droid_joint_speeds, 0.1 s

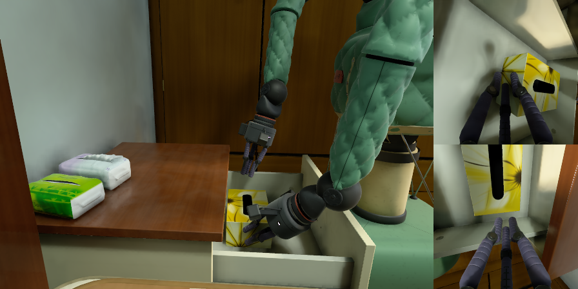R joints -22 73 47 53 72 -16 4, 475 147 397, 28 17 -94, 80 50 33, 15. L joints 55 84 10 69 90 35 85, 470 357 319, 61 -39 -69, 53 -45 72, 20. Torso joints 51. Camera 514 943 713, 6 -96 -28, -100 -7 1

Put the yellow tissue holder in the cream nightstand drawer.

[-0.06, -0.66, 0.13, 0.52, 0.08, -0.01, -0.02, 0.46, -0.12, -0.05, 0.19, 0.07, 0.41, -0.01, -0.36, 0.80, 0.004]
